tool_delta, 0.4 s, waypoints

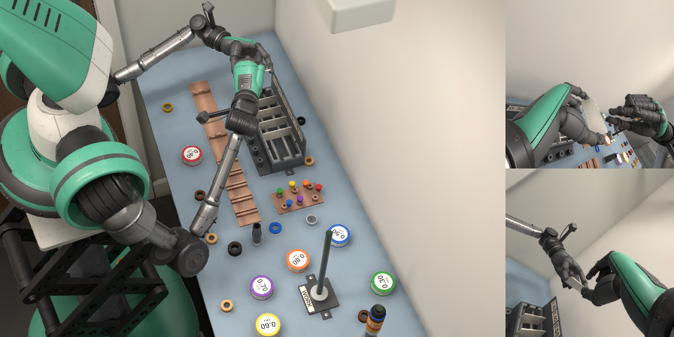R -8 1258 1236, 23 65 72, -10 -72 68, 9, tips 15 30 124, 16 63 126, 7 44 74, -10 40 66, -21 39 60. L 0 1290 1273, 22 10 -97, -98 0 -22, 54, tips 15 1 125, 15 -93 126, 6 -44 63, -10 -43 56, -22 -42 51. Base. Camera 1540, 0 80 60, 100 0 0

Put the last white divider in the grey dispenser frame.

R501500530498501500501t500500500i500500500m500500500r500500500l500500500 L500500500500500500485t501487501i501513501m500500500r500500500l501501501 B500500500
